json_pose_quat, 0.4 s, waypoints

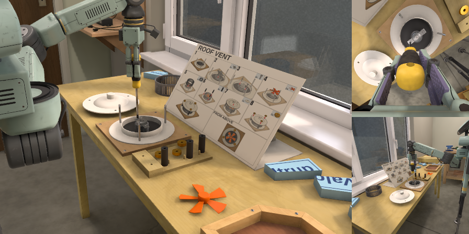R 626 342 222, 0 0 -100, -63 -78 0, 35. Base. Camera 135 -740 568, 47 78 -40, 86 -51 1
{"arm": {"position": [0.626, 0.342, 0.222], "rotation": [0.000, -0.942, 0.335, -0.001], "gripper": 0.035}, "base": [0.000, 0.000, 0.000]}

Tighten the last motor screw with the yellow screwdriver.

{"arm": {"position": [0.626, 0.342, 0.219], "rotation": [0.000, -0.774, 0.633, -0.002], "gripper": 0.026}}
